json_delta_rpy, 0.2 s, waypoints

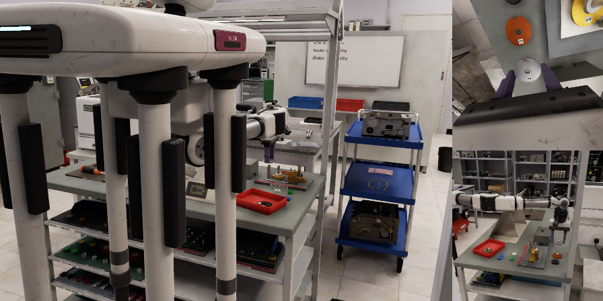R 929 -9 61, 0 -1 -100, -100 2 0, 53. Base. Camera -632 -476 514, 89 38 -25, 40 -92 1

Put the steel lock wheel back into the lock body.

{"arm": {"position": {"x": -27.5, "y": -12.0, "z": 30.0}, "rotation": {"roll": 0.5, "pitch": 0.1, "yaw": 0.3}, "grip": 0.39}, "base": {"forward": 0.0, "left": -0.3, "turn_left": 0.0}}
